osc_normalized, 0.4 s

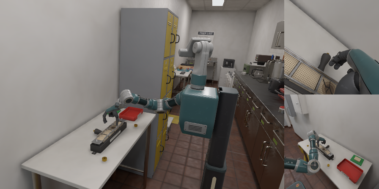R 576 -68 117, 0 -2 -100, 100 0 0, 70, tips 15 4 124, 24 89 126, 6 90 126, -10 41 66, -21 39 59. Base. Camera 22 953 665, 31 -91 -28, -94 -34 6

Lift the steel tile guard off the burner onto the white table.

[0.002, 0.002, -0.148, -0.017, 0.007, 0.000, -0.25, 0.000, 0.046, 0.000, 0.000, -0.022, 0.000, 0.000, -0.033, 0.000, 0.000, 0.000, 0.000, 0.000, 0.000, 0.000, 0.000, 0.000, 0.000]
